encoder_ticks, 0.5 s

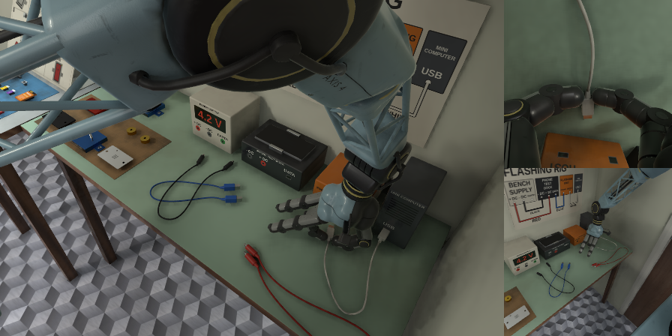R joints 43 62 29 90 -33 42 -117, 712 -258 6, -5 11 -99, -44 89 12, 9, tips 0 -17 158, 30 125 157, 0 15 161, -30 125 157. Torso joints 579. Camera 248 -457 676, 52 50 -69, 71 -70 3
2535,2755,2374,3076,1676,2521,718,9,0,-17,158,30,125,157,0,15,161,-30,125,157,579

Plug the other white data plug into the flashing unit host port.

2537,2750,2375,3079,1677,2522,718,0,0,-15,156,30,111,167,0,7,157,-30,111,167,579
